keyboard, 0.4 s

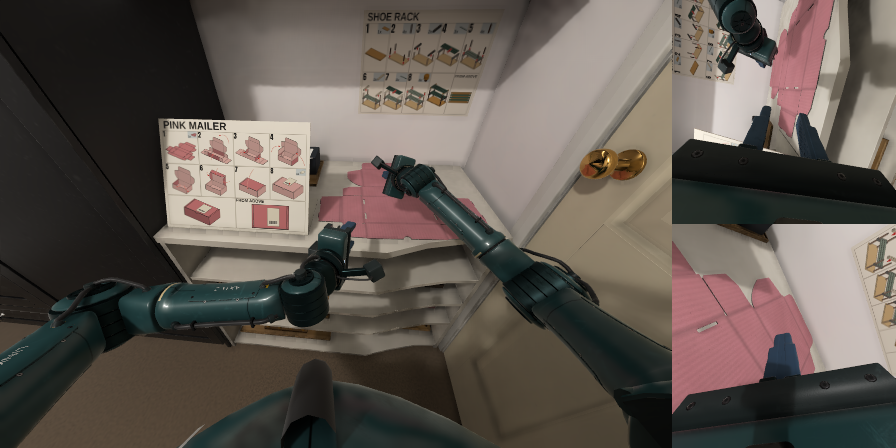R 161 339 649, -13 40 91, 27 -87 42, 0. L 29 337 364, 35 26 90, -6 96 -26, 35. Base. Head -5 40. Camera 1197, 0 64 77, 100 0 0

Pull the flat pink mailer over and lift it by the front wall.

R> d36 f29 s15 k27 e12 j27 L> d82 f65 s7 i12 q13 l1
